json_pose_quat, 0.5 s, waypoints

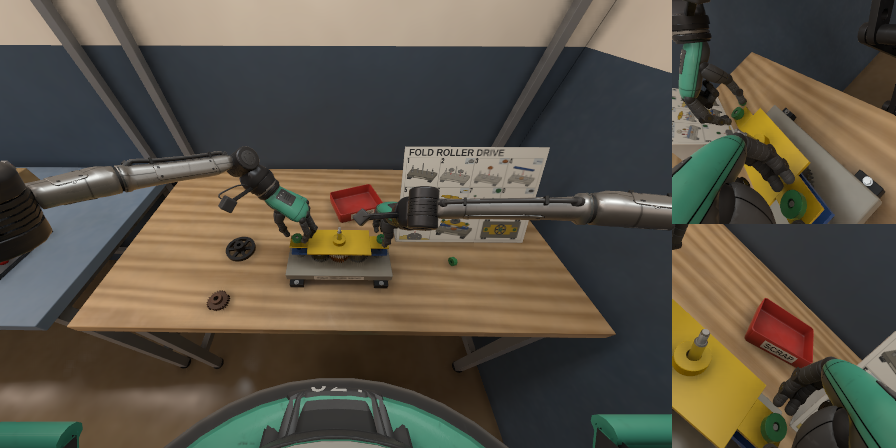R 462 -123 140, -1 -1 -100, 99 12 -2, 35, tips 15 22 125, 24 72 126, 6 72 125, -10 40 64, -21 39 57. L 464 107 138, 0 1 -100, 24 97 1, 35, tips 15 -21 124, 24 -71 125, 7 -71 125, -10 -41 64, -21 -39 57. Base. Head 0 47. Camera 90 0 605, 66 0 -75, 0 -100 0
{"right": {"position": [0.462, -0.123, 0.140], "rotation": [0.001, -0.662, -0.749, 0.009], "gripper": 0.035, "thumb": [0.015, 0.022, 0.125], "index": [0.024, 0.072, 0.126], "middle": [0.006, 0.072, 0.125], "ring": [-0.010, 0.040, 0.064], "little": [-0.021, 0.039, 0.057]}, "left": {"position": [0.464, 0.107, 0.138], "rotation": [0.003, -0.123, -0.992, -0.006], "gripper": 0.035, "thumb": [0.015, -0.021, 0.124], "index": [0.024, -0.071, 0.125], "middle": [0.007, -0.071, 0.125], "ring": [-0.010, -0.041, 0.064], "little": [-0.021, -0.039, 0.057]}, "base": [0.000, 0.000, 0.000], "head": [0.001, 0.821]}

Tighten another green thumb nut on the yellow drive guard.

{"right": {"position": [0.462, -0.125, 0.140], "rotation": [0.002, -0.342, -0.940, 0.007], "index": [0.024, 0.071, 0.125], "middle": [0.006, 0.073, 0.125], "ring": [-0.010, 0.040, 0.066], "little": [-0.021, 0.039, 0.059]}, "left": {"position": [0.465, 0.107, 0.138], "rotation": [-0.001, 0.252, -0.968, -0.004], "thumb": [0.015, -0.022, 0.124], "index": [0.023, -0.071, 0.125], "ring": [-0.010, -0.040, 0.065], "little": [-0.021, -0.039, 0.059]}, "head": [0.001, 0.819]}
